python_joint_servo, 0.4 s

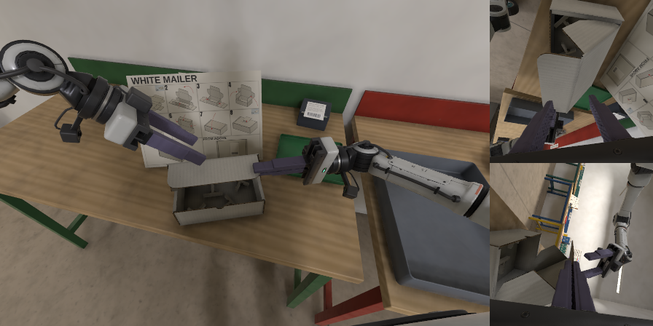R joints 42 53 -62 88 -20 61 -20, 447 -85 191, -1 100 0, -9 0 100, 2. L joints 107 47 -107 103 -55 47 -30, 484 54 242, 10 -66 -74, 96 26 -10, 64. Torso joints 387. Base. Head -8 48. Camera 148 -11 554, 66 -9 -74, -14 -99 0
right.servo_j([0.733, 0.919, -1.079, 1.530, -0.342, 1.057, -0.348])
right.gripper.move(0.002)
left.servo_j([1.860, 0.819, -1.875, 1.805, -0.963, 0.814, -0.521])
left.gripper.move(0.064)
torso.move(0.387)
base.move(0.000, 0.000, 0.000)
head.move(-0.139, 0.839)

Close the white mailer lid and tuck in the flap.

right.servo_j([0.665, 0.859, -0.986, 1.468, -0.426, 1.099, -0.741])
right.gripper.move(0.000)
left.servo_j([1.715, 0.686, -1.786, 1.637, -0.874, 0.916, -0.815])
head.move(-0.142, 0.839)
